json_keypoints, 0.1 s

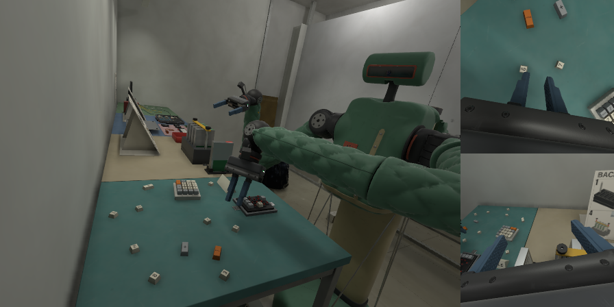R 564 -468 295, 93 13 -35, 18 -98 12, 110. L 745 -20 82, 37 20 -91, 47 -88 0, 26. Base. Camera 1094 442 391, -54 -80 -28, -84 51 15
{"right": {"points": [452.5, -483.3, 336.9, 552.2, -404.3, 287.3, 575.6, -531.3, 302.7]}, "left": {"points": [700.0, -44.0, 191.2, 755.5, -40.2, 82.4, 733.7, 0.7, 82.6]}, "base": [0.0, 0.0, 0.000]}

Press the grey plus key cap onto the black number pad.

{"right": {"points": [452.1, -483.4, 336.9, 551.8, -404.5, 287.3, 575.3, -531.4, 302.8]}, "left": {"points": [758.8, -41.6, 190.4, 812.9, -24.7, 82.1, 782.1, 10.1, 82.1]}}
